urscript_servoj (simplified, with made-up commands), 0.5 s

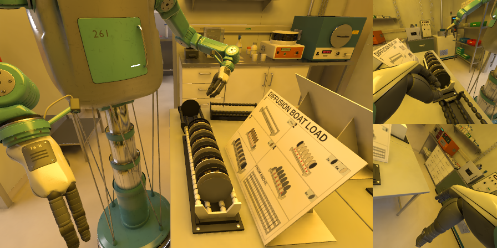R joints 85 56 -113 106 36 -48 79, 487 -274 212, 0 0 -100, 100 0 0, 96, tips 15 -12 123, 21 106 124, 4 106 125. L joints -41 44 30 104 106 -76 -43, 195 366 191, -29 -52 -80, -84 53 -4, 8, tips 15 -35 124, 21 -58 125, 4 -58 125. Torso joints 519. Base. Camera 787 -267 517, -66 56 -50, 64 77 1
right: servoj([1.4755, 0.9701, -1.9793, 1.8566, 0.6310, -0.8402, 1.3705])
right: rq_move(0)
right: set_thumb([0.015, -0.012, 0.123])
right: set_index([0.021, 0.106, 0.124])
right: set_middle([0.004, 0.106, 0.125])
left: servoj([-0.7154, 0.7753, 0.5274, 1.8147, 1.8562, -1.3214, -0.7531])
left: rq_move(233)
left: set_thumb([0.015, -0.035, 0.124])
left: set_index([0.021, -0.058, 0.125])
left: set_middle([0.004, -0.058, 0.125])
set_torso([0.519])
set_base([0.000, 0.000, 0.0000])

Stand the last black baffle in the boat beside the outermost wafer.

right: servoj([1.4758, 0.9694, -1.9795, 1.8553, 0.6318, -0.8402, 1.3698])
left: servoj([-0.7324, 0.7369, 0.5543, 1.4183, 1.9731, -1.5461, -1.0682])
left: rq_move(234)
set_base([0.000, 0.000, 0.0001])
